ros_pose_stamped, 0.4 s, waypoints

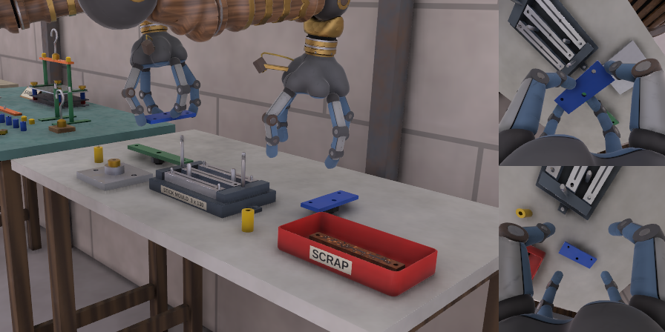R 667 -287 130, -1 11 -99, 98 -21 -3, 135, tips 0 -78 179, 77 0 179, 0 77 179, -77 0 179. L 580 49 153, 2 -19 -98, -100 -1 -2, 118, tips 0 68 179, 28 -1 171, -1 -70 179, -29 -1 171. Camera -178 -999 392, 67 69 -27, 72 -69 2
right_pose: {position: {x: 0.6672, y: -0.2874, z: 0.1297}, orientation: {x: -0.777, y: -0.627, z: -0.034, w: 0.047}}
right_gripper: {position: 0.1350}
right_thumb: {thumb_x: 0.0000, thumb_y: -0.0776, thumb_z: 0.1789}
right_index: {index_x: 0.0772, index_y: 0.0002, index_z: 0.1791}
right_middle: {middle_x: -0.0001, middle_y: 0.0770, middle_z: 0.1788}
right_ring: {ring_x: -0.0771, ring_y: 0.0002, ring_z: 0.1791}
left_pose: {position: {x: 0.5803, y: 0.0493, z: 0.1525}, orientation: {x: 0.707, y: -0.701, z: 0.077, w: 0.060}}
left_gripper: {position: 0.1182}
left_thumb: {thumb_x: 0.0000, thumb_y: 0.0678, thumb_z: 0.1788}
left_index: {index_x: 0.0283, index_y: -0.0008, index_z: 0.1706}
left_middle: {middle_x: -0.0006, middle_y: -0.0701, middle_z: 0.1788}
left_ring: {ring_x: -0.0293, ring_y: -0.0007, ring_z: 0.1708}

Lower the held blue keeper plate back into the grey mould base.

right_pose: {position: {x: 0.6913, y: -0.3374, z: 0.0695}, orientation: {x: -0.704, y: -0.706, z: -0.055, w: 0.053}}
right_gripper: {position: 0.1357}
right_thumb: {thumb_x: 0.0000, thumb_y: -0.0779, thumb_z: 0.1789}
right_index: {index_x: 0.0777, index_y: 0.0002, index_z: 0.1790}
right_middle: {middle_x: -0.0001, middle_y: 0.0775, middle_z: 0.1788}
right_ring: {ring_x: -0.0776, ring_y: 0.0002, ring_z: 0.1791}
left_pose: {position: {x: 0.5755, y: -0.0155, z: 0.1327}, orientation: {x: 0.706, y: -0.701, z: 0.088, w: 0.058}}
left_gripper: {position: 0.1037}
left_thumb: {thumb_x: -0.0010, thumb_y: 0.0408, thumb_z: 0.1728}
left_index: {index_x: 0.0282, index_y: -0.0007, index_z: 0.1706}
left_middle: {middle_x: -0.0021, middle_y: -0.0321, middle_z: 0.1698}
left_ring: {ring_x: -0.0257, ring_y: -0.0015, ring_z: 0.1695}
